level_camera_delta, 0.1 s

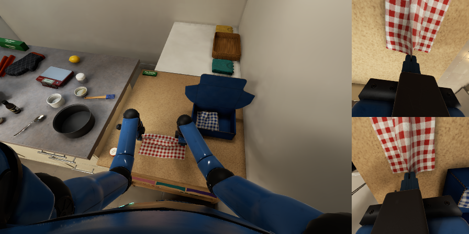R 42 865 389, 0 100 -6, 13 6 99, 2. L -224 864 423, -1 100 -6, -12 -6 -99, 2. Base. Head 7 56. Camera 945, 0 83 56, 100 0 0

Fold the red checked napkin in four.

R498510488498500500503 L498511487498500500498 B500500500
